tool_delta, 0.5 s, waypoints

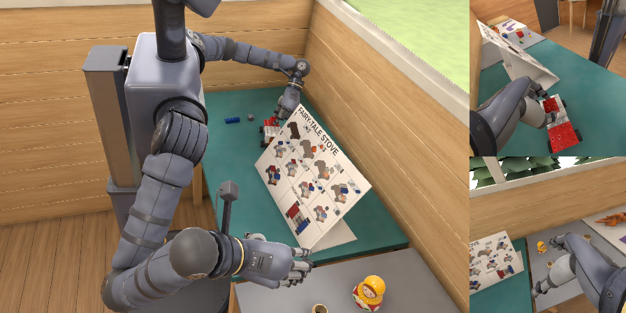R 112 580 392, 24 71 66, 94 0 -35, 96, tips 15 -12 123, 21 106 124, 4 106 125, -13 107 122, -28 104 102. L 206 822 1152, -39 92 0, -1 0 100, 15, tips 16 -26 124, 16 -67 125, 6 -45 63, -10 -43 56, -22 -42 51. Base. Camera 1723, 3 67 74, 100 -5 0

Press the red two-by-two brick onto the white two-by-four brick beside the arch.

R500500500t500500500 L495501514500499501485t502485496i502515496m500501500r500500500l500500500 B500500500
